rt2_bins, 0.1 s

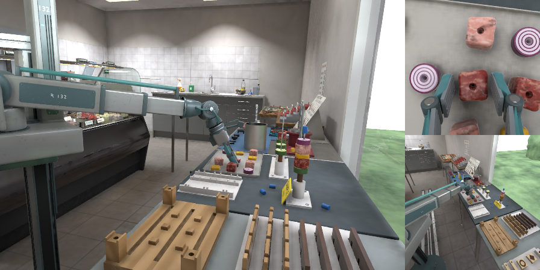R 427 708 850, 37 33 -87, 67 -74 0, 45. Base. Camera 1110 -117 1167, -71 67 -20, 68 73 3

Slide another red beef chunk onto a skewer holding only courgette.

0 128 128 128 128 128 128 184 128 128 128
